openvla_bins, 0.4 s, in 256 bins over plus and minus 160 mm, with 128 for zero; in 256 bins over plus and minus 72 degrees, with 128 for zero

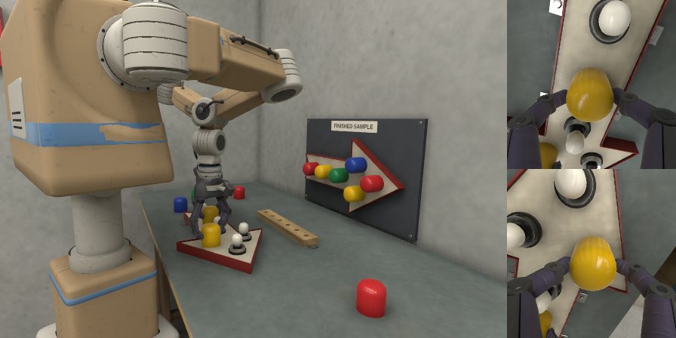R -112 165 816, 0 99 17, -73 11 -68, 44, tips 0 -29 145, 0 31 146. L -135 138 979, 0 99 16, 73 -11 67, 44, tips 0 29 145, 0 -31 146. Base. Camera 351, 0 -99 -16

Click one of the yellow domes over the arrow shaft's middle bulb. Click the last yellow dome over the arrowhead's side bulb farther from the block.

128 132 129 128 128 128 60 128 128 128 128 128 128 128 132 129 128 128 128 58 128 128 128 128 127 129 128 128 128
